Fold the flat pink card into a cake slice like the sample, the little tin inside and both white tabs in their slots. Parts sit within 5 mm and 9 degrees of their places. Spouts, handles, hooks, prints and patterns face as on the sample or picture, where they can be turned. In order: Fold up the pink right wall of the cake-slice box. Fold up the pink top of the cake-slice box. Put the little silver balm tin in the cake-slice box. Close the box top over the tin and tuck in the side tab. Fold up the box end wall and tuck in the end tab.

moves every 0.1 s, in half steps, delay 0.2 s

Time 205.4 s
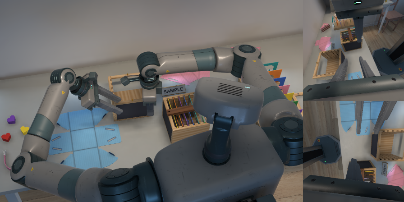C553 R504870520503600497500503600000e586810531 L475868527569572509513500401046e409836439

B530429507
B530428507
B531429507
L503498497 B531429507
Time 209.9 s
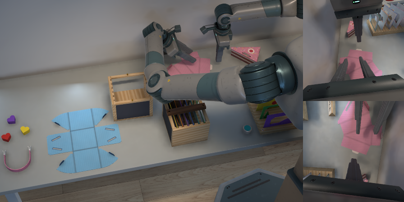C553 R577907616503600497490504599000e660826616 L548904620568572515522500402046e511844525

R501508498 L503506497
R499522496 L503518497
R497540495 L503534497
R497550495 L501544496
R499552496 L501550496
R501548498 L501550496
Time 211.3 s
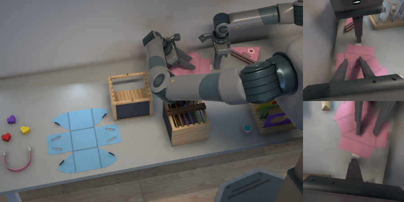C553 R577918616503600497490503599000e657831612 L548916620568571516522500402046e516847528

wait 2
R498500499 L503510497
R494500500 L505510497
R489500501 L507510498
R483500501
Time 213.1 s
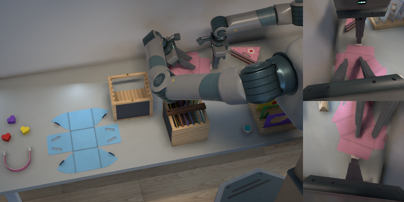C553 R574918616503599510491490599000e655830612 L548916620568572515522500402046e516847528

R493492496526528504500
R491490495522534505500
R492488493519538506500
R492486493518538510500
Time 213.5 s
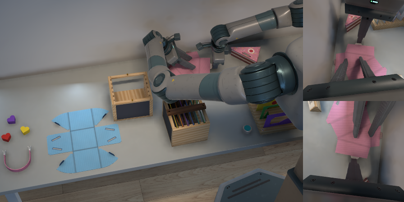C553 R574917616505597525504475597000e653831610 L548916620568572515522500402046e516847528

R491480495514534515500
R487474496510524522500
R482466498503512530500
R470464501498502537500
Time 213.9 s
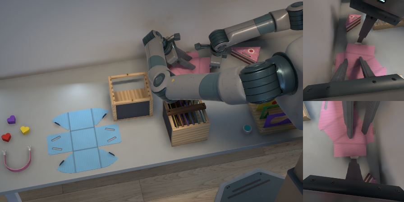C553 R574915615505595532523468592000e652833609 L548916620568572515522500402046e516847528

R461464502494496542500
R454470504494492544500
R454478506494490544500
R451486507494490544500 L508510496
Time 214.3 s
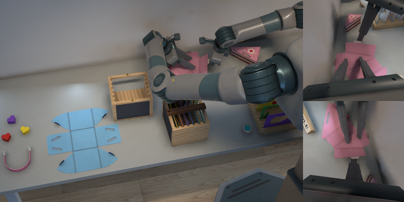C553 R568910615486594530529474592000e660834612 L548916620568572515522500402046e516847528

R451490507494490542500
R454496506495490540500
R458498505495490534500
R468500502496494526500
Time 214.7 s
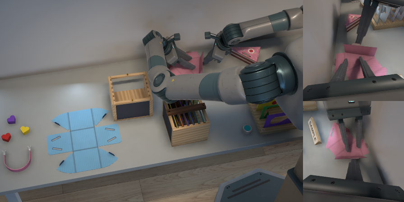C553 R560908616464589526529484594000e668837612 L548916620568572515522500402046e516847528

R476500503499496516500
hold
hold
hold
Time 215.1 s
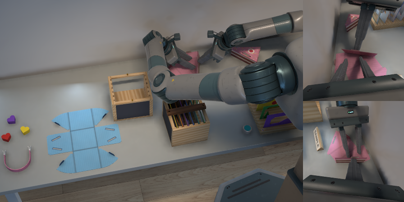C553 R556908617454585524528489595000e671839611 L548916620568572515522500402046e516847528

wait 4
R502500501
hold
hold
R506496500
R511492499
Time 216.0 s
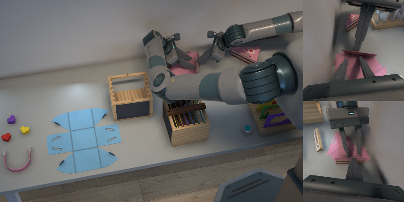C553 R556908617453585524527488595000e671839611 L548916620568572515522500402046e516847528

R517482499
R521474499
R520466496499498502500
R514464496497496501510
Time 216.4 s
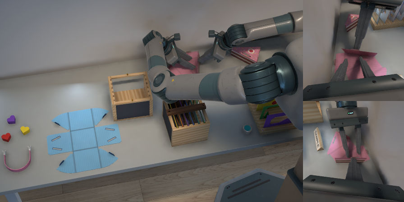C553 R557907617453585524527488595000e672839611 L548916620568572515522500402046e516847528

R502466494497488501508 L508506496
R489472490495480503513 L506502496
R475484486494468504500 L495494490497496503500
R470492482492458504510 L482486479494490506500
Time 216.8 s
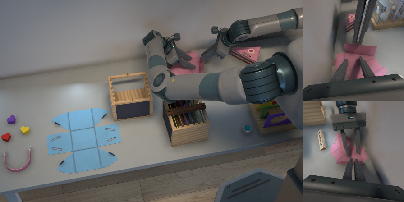C553 R558901616451585521523490597011e675836614 L548916620568572515522500402046e516847528

R467498479492452506500 L456478460488480511500
R466500474492448506508 L434470445484470516491
R465500474491448508500 L414470429480460521500e432486406
R465502474491448508512 L404472420477454524488
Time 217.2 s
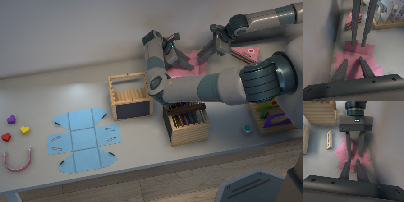C553 R554901614447584507503494600029e674832616 L545915617564575516528497404041e512846524

R465506478491450508500 L406476421475450525500
R466510480491452508525 L414480428475448525489
R465526480494458506500 L432486444472448527500
R466544482494468506517 L451492458472448527495
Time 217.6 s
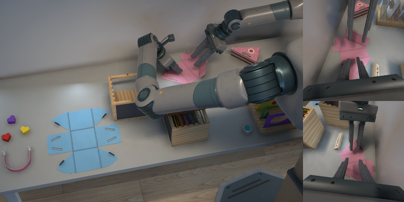C553 R548902610444582488476498597055e670829617 L530911605549585521551491415014e501844508

R470562484496478505500 L465496472472448527500
R476572490 L473498479474448527500
R485564493 L478500482474448527500
R493552496 L480500483474448527500
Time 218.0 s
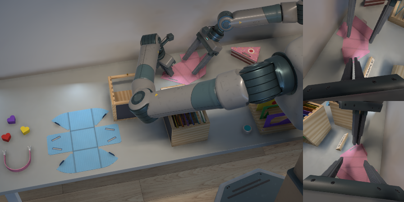C553 R543909608445580475459500591083e662831614 L521910599531593519574489434008e496840501

R499532497 L482500484472448527500
R501520496 L482500484472448527503
L484498484475452525503
L484500484477456524489
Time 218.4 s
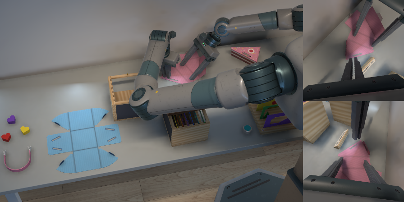C553 R541916607445580475458500591083e658836609 L518910596512599511591493459008e496839504

R505512497501500498500 L487498487483466520500
L492498491487474515500
L496500492
L499498497494492504500
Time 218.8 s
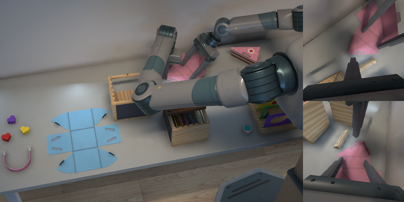C553 R541916607445579474458500591083e657836609 L515910594498600500598502482000e499839510

L501498498
hold
hold
hold
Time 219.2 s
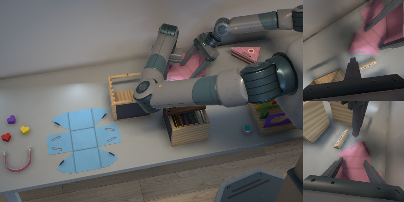C553 R541916607445579474458500591083e657836609 L515910593496600497599503486000e499839512

hold
L500498500
L500500500
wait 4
L501504498
L499512497502498501500
L499524497
L497534497
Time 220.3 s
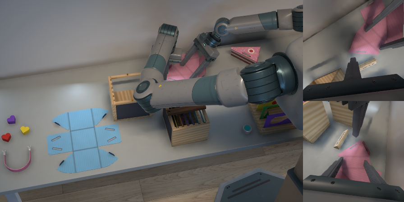C553 R541916607445579474458500591083e657836609 L515911593496600497599503486000e499839512

L499536497499498502500
L501534498
L502524501
L502516501
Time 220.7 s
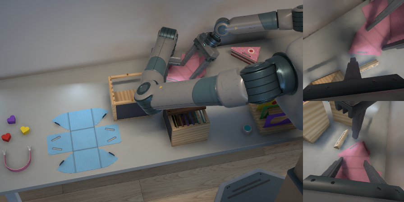C553 R541916607445579474458500591083e657836609 L514915593496600498599503487000e500841511

R503512497 L503508503
R501512496 L504502508
L506500513
R499510496 L507500517
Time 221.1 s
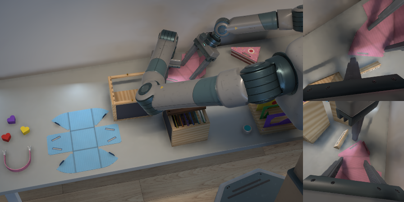C553 R541916607445579474458500591083e657836609 L514918593496600498599504487000e501842512

L506498515
L505498510
hold
hold
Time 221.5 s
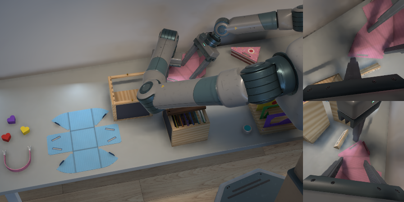C553 R541916607445580475458500591083e657836609 L515918595496600498599504487000e502842514

L503496503
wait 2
L503496503501500496500
L503496503501500490500
L503494503502502482500
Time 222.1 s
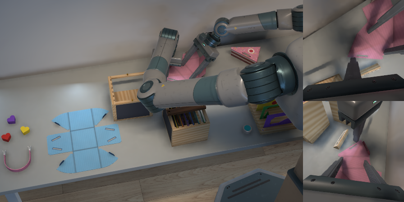C553 R541916607445580475458500591083e657836609 L515918595495600497599504487000e502842514

L503492503500504475500
L503492505499510472500
L503490505496518473500
L502490507496528480500
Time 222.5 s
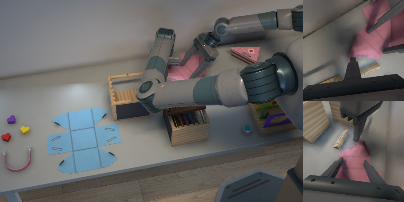C553 R540916607445580475458500591083e657836609 L515918595502600497599497486000e502841514

L502488507497534484500
L500486506500540487500e506492525
L501484504503542491500
L503480505507542492500
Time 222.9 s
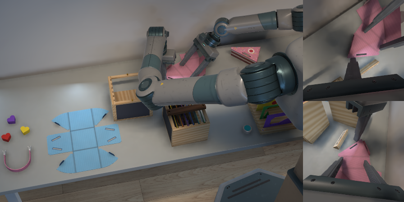C553 R540916607445580475458500591083e657836609 L515917596515599493595484473000e502839517

L504474506511538491500
L510464508518534491500
L513456511525532489500
L520452515530528487500
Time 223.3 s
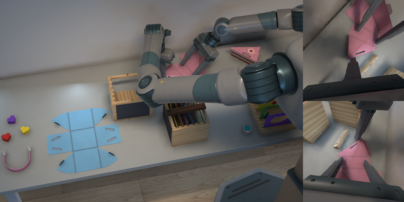C553 R540916607445580475458500591083e657836609 L515915596517598492587481455000e501838517

L525452519532526485500
L530456523534526486500
L535460526534526486500
L537468529534526486500
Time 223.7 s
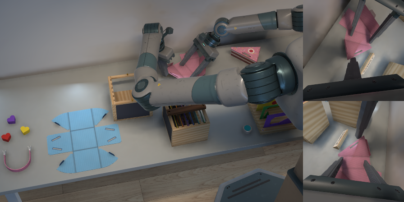C553 R540916607445580475458500591083e657836609 L517908598523597502577483439000e498837512

L540474532532526485500
L542482533532524485500
L542488533532524485500
L541490530530522487500
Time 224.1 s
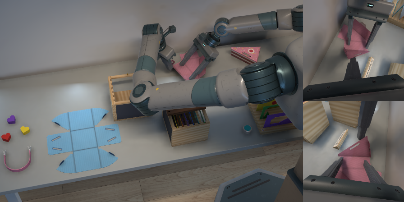C553 R540916607445580475458500591083e657836609 L522903603531594516567490426000e496837507

L537494527525518489500
L531496521517512493500
L524498516510508495500
hold
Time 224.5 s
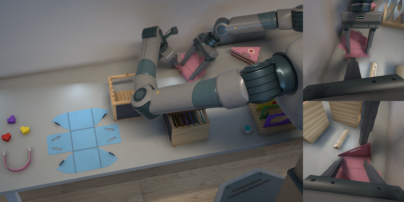C553 R540916607445580475458500591083e657836609 L529901608541587526556499417000e498841505

hold
hold
hold
R506510494 L506498496
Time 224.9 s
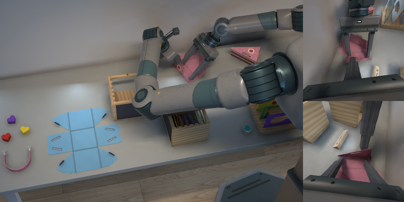C553 R540916607445580475458500591083e657836609 L531901609543586528554500416000e498841506

R512510489 L511498493
R522510484 L521498488
R531510477 L529498482
R541512471501500498500 L537498476
R547512467 L540498473
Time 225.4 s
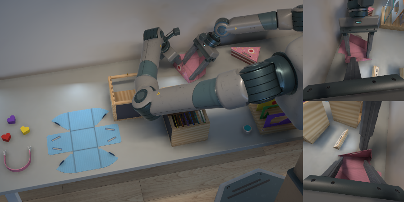C553 R541916607445579475458500591083e659836610 L533901609543586528554500416000e498842504

R549512466 L541498471
R549512466501500498500 L541498471500502500500
R547512467 L539498471
R544512468 L536498474
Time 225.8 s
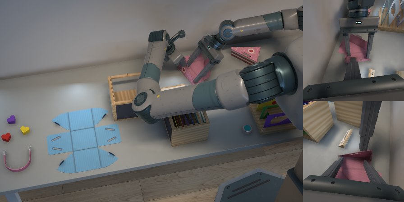C553 R546916603444579475459500591083e664837611 L538901605543586528554500416000e498842502

R536512474 L530498478
R528512480 L522500484
R521512486 L514500490
hold
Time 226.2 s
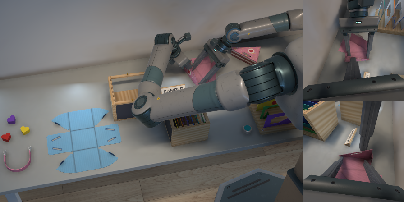C553 R552916599444579475459499591083e671838612 L544901601543586528553500415000e498844498

L505498497
R511512493501500496500
hold
hold
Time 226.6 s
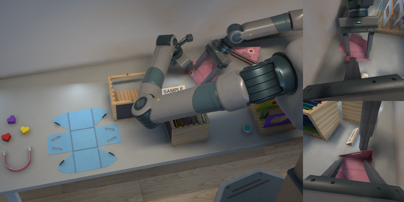C553 R553916598444579475459500591083e672838612 L545901600543586527553500415000e498844498

hold
hold
L494498498499502504500
L487496496496506505500
L470498488494508511500
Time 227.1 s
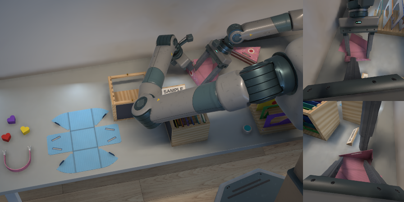C553 R553916598444579475459500591083e672838612 L545901600543586527553500415000e498844498

L455502483491510514500
L440508476490510518500
L431516473490510518500
L434526476493506515500
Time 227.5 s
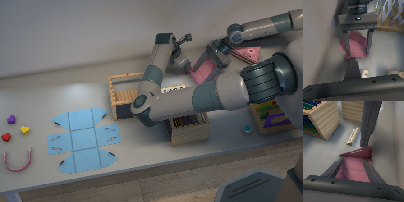C553 R553916598444579475459500591083e672838612 L540902598540589523549500413000e496841499

L444536486494504511500
R508510494 L460544501
R508506496 L476548515
R509498497 L490546524
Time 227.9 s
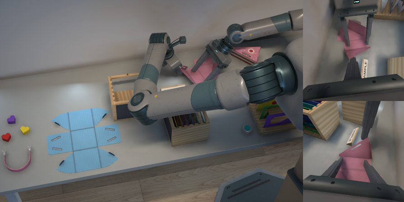C553 R553916598444579475459500591083e672838612 L530906595534592518546500411000e495839499

R513486500 L498540527
R518466504 L501530521
R523444508e521464526 L503522516
R535430501501502498500
